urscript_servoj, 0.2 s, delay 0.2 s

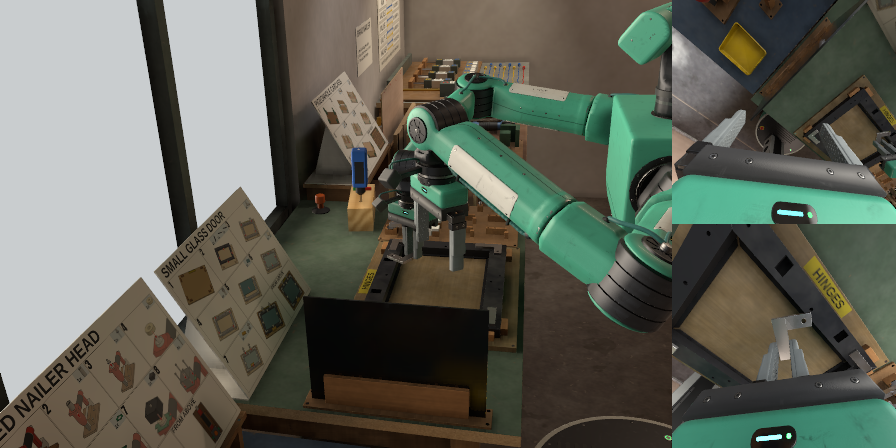R joints 98 17 -103 94 -83 78 18, 570 3 88, 0 0 -100, 84 -54 0, 17. L joints 118 74 -91 111 -72 111 -106, 462 421 308, -1 0 -100, 56 -83 0, 110. Torso joints 572. Base. Camera 342 1461 821, 25 -88 -41, -97 -25 -6
servoj([1.7092, 0.2900, -1.8038, 1.6340, -1.4478, 1.3652, 0.3211]) # right
rq_move(216) # right
servoj([2.0540, 1.2890, -1.5847, 1.9411, -1.2651, 1.9391, -1.8429]) # left
rq_move(0) # left
set_torso([0.572])
set_base([0.000, 0.000, 0.0000])

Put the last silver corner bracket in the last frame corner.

servoj([1.6926, 0.0275, -1.7856, 1.3489, -1.4023, 1.3793, 0.8442]) # right
rq_move(255) # right
servoj([2.0546, 1.2883, -1.5843, 1.9419, -1.2639, 1.9391, -1.8412]) # left
set_base([0.000, 0.000, 0.0002])
